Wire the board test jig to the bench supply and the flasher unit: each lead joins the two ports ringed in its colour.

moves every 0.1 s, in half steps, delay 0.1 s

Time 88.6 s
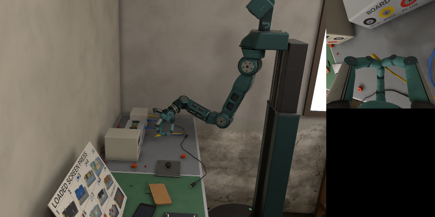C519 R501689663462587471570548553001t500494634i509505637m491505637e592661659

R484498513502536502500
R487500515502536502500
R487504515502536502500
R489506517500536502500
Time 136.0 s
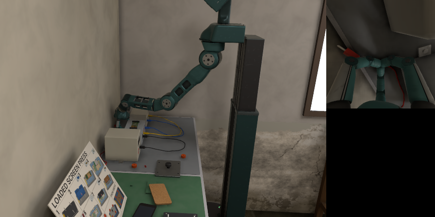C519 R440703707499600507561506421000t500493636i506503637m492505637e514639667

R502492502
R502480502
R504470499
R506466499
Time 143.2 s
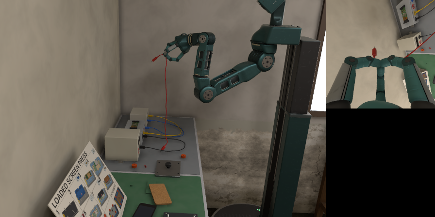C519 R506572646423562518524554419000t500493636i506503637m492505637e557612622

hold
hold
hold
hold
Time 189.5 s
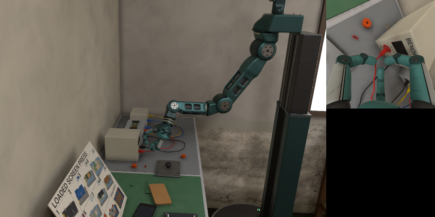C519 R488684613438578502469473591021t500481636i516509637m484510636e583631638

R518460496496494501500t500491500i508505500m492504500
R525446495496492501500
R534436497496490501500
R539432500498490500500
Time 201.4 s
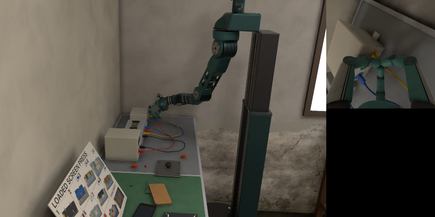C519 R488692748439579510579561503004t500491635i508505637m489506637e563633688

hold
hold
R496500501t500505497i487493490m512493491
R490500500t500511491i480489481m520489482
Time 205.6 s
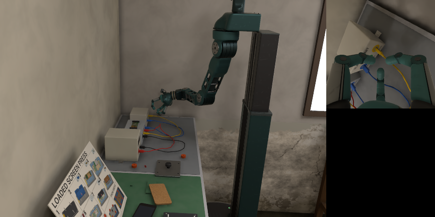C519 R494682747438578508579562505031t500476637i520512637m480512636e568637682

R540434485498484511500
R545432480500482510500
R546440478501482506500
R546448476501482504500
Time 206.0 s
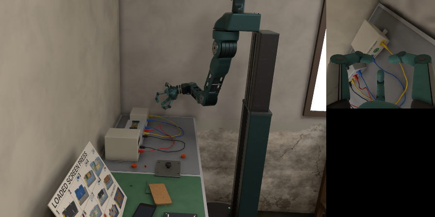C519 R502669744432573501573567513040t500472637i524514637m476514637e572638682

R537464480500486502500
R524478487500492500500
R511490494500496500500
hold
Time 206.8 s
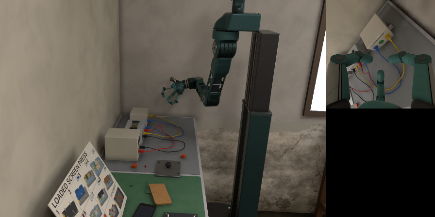C519 R510660739431572495570568521040t500472637i524514637m476514637e575638681

hold
hold
hold
hold
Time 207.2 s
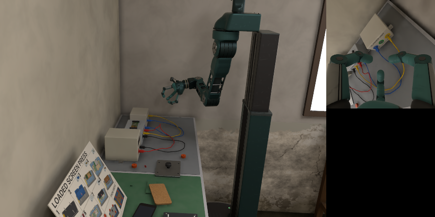C519 R510660739431572495570568521040t500472637i524514637m476514637e575638681

done
